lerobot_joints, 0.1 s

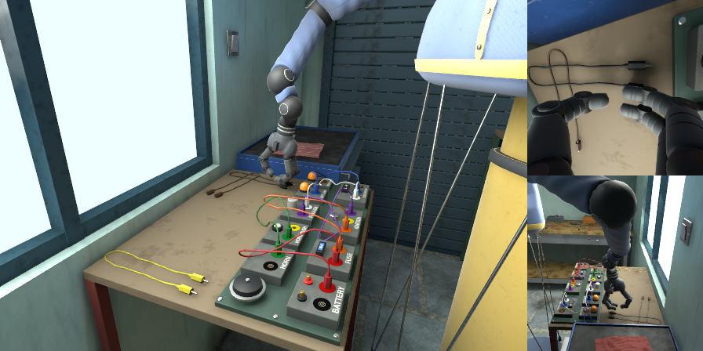R joints 56 72 -103 122 -52 -44 -7, 448 -468 37, 16 -15 -98, -71 67 -22, 18, tips 0 -21 159, 15 19 160, -15 19 160. Torso joints 929. Base. Camera 600 581 453, -10 -93 -36, -99 10 1
{"j1.pos": 56.0, "j2.pos": 72.3, "j3.pos": -102.7, "j4.pos": 122.1, "j5.pos": -52.3, "j6.pos": -44.0, "j7.pos": -7.0, "grip.pos": 12, "thumb_x.pos": 0.0, "thumb_y.pos": -21.1, "thumb_z.pos": 158.8, "index_x.pos": 15.2, "index_y.pos": 19.5, "index_z.pos": 160.2, "middle_x.pos": -15.2, "middle_y.pos": 19.0, "middle_z.pos": 160.2, "t1.pos": 929.0, "forward.pos": 0.0, "left.pos": 0.0, "turn_left.pos": 0.0}

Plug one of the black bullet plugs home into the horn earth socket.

{"j1.pos": 56.1, "j2.pos": 73.0, "j3.pos": -104.7, "j4.pos": 121.4, "j5.pos": -49.1, "j6.pos": -44.1, "j7.pos": -9.0, "grip.pos": 12, "thumb_x.pos": 0.0, "thumb_y.pos": -21.2, "thumb_z.pos": 159.4, "index_x.pos": 15.2, "index_y.pos": 20.2, "index_z.pos": 160.3, "middle_x.pos": -15.2, "middle_y.pos": 19.0, "middle_z.pos": 160.2, "t1.pos": 927.8, "forward.pos": 0.0, "left.pos": 0.0, "turn_left.pos": 0.0}
